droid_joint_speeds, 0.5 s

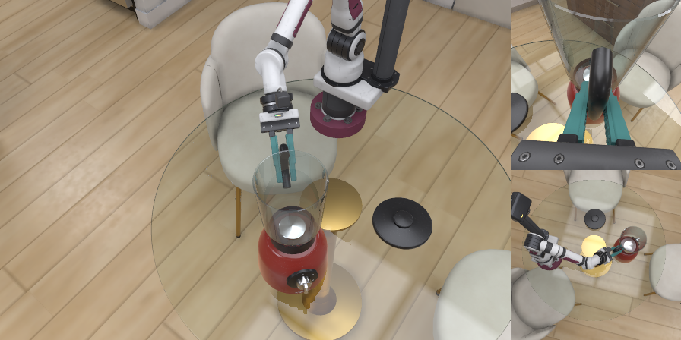R joints 3 7 126 71 42 57, 427 119 267, 56 56 -61, 69 -72 -2, 18. Camera 864 451 1030, -43 -41 -80, -62 78 -7

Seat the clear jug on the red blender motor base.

[0.00, 0.03, 0.01, 0.06, -0.01, -0.07, 1.00]
